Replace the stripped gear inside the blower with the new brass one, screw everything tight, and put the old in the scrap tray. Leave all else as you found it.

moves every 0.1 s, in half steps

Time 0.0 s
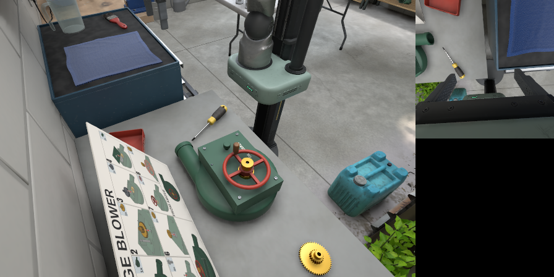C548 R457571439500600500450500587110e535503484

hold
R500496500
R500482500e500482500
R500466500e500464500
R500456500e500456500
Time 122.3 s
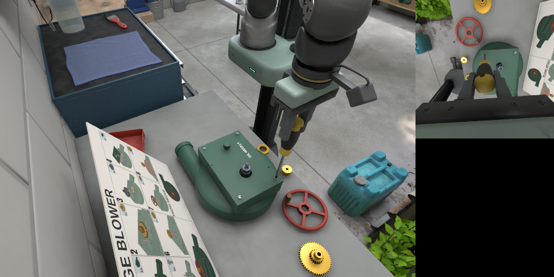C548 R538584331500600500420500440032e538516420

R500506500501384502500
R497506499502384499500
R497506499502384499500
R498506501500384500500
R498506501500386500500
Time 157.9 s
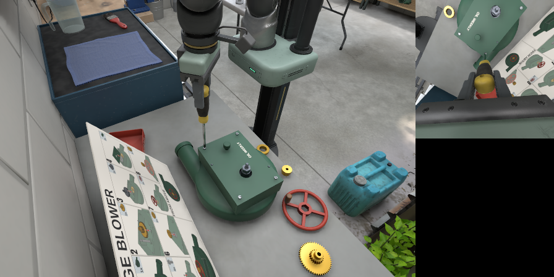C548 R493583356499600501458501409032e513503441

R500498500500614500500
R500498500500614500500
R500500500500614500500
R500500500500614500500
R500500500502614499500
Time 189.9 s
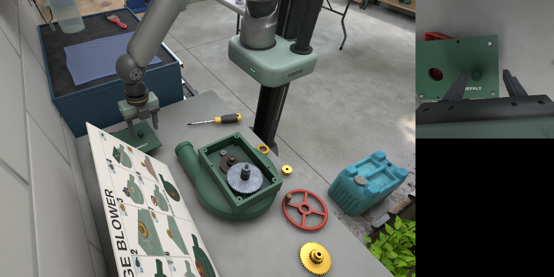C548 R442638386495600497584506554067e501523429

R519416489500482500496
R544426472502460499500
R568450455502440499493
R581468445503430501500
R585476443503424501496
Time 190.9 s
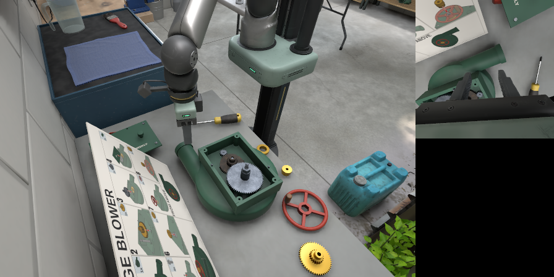C548 R483616360499600497474502597050e516511431

R586480444502424499496
R587482443502424499500
R587482443503424501497
R587480443503424501500
R585484443502424499497
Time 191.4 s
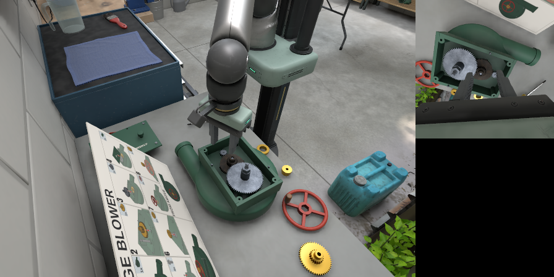C548 R507611344500600499415500553040e522514426

R578504447502428499500
R568524455500438500500
R542536473500462500500
R516538488500486500500
R503524498
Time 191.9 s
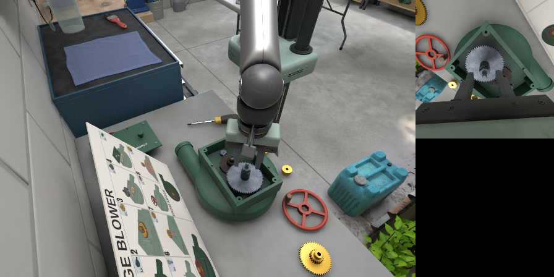C548 R519618335500600500402500517040e525523418

R500508500500500500500
R500500500
hold
R500502500
R500516500
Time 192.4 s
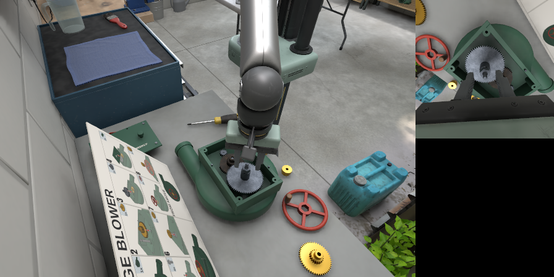C548 R520619335500600500402500517040e525523418

R500534500
R500542500
R498542501
R500532500
R500518500
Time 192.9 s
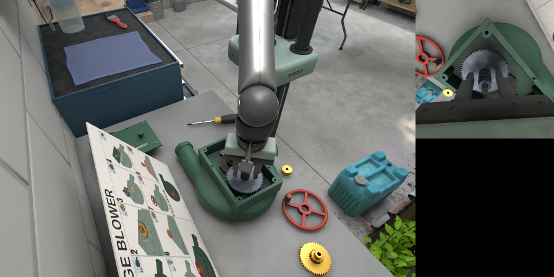C548 R520629335500600500402500517040e524528415

hold
R500502500
R500500500500500500460
hold
hold
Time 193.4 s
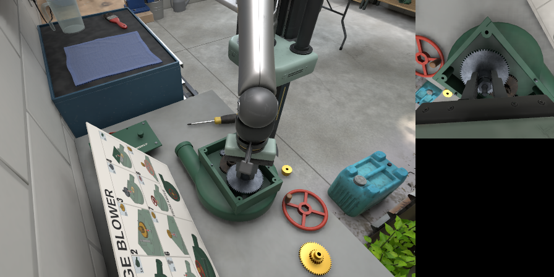C548 R519629335500600500402500517023e524528415

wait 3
R500484500
R500466500
R500448500
R500438500
R500436500
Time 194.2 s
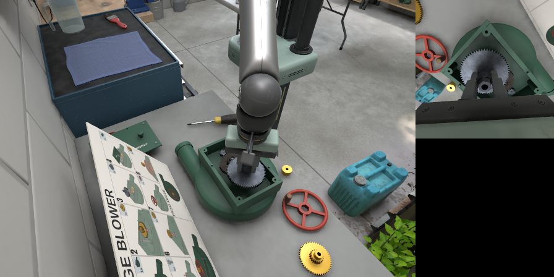C548 R520620335500600501402500517023e525524417

R500438500
R500438504
R500440516500498500500
R497462550500494500500
R496486584500490500500e486436562
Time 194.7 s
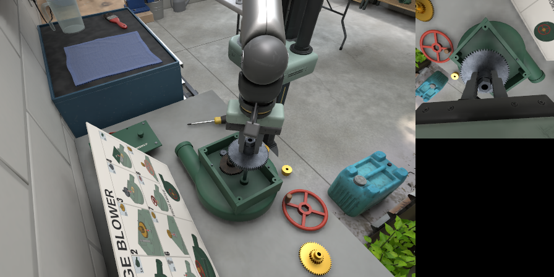C548 R519606341500600500401500515023e525514425

R495502601500490500500e486436566
R495510601500488500500
R497514600500488500500
R496514603502490499500
R496512603502490499500
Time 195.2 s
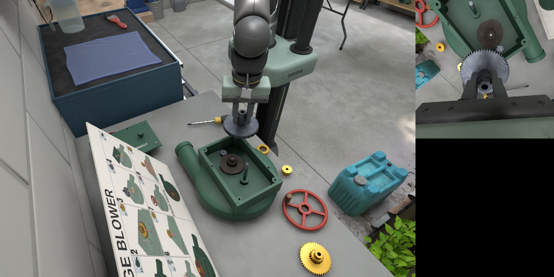C548 R518610369500600500400500505023e523499442

R496516598501488502500
R496528591503490501500
R497546576502492499500
R498570543
R499590514
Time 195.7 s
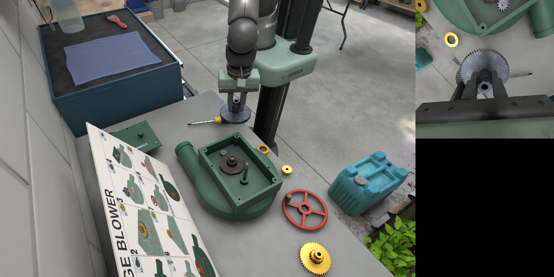C548 R517622390500600500400500496023e522495449

R501598502
R501594502
R500576500
R499554498
R500532500
